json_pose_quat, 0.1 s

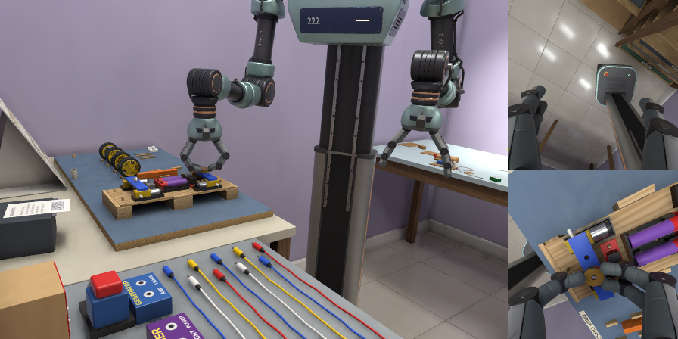R 404 -255 85, 0 0 -100, 63 -78 0, 17, tips 0 -18 129, 12 16 131, -12 17 131. L 256 254 147, 0 0 -100, 0 -100 0, 126, tips 0 75 145, 12 -74 147, -12 -74 147. Base. Camera 1267 310 379, -87 -42 -27, -44 90 4
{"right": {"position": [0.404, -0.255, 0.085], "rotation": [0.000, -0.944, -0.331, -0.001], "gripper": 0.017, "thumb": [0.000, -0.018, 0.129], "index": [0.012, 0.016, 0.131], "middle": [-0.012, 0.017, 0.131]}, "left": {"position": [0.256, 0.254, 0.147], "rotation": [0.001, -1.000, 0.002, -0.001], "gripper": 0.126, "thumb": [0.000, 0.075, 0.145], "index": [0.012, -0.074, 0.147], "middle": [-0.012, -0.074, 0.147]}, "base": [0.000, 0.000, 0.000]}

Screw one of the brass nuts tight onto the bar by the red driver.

{"right": {"position": [0.405, -0.255, 0.085], "rotation": [0.000, -0.996, -0.084, -0.001], "gripper": 0.002, "thumb": [0.000, -0.008, 0.123], "index": [0.012, 0.007, 0.126], "middle": [-0.012, 0.007, 0.126]}, "left": {"position": [0.257, 0.254, 0.147]}}
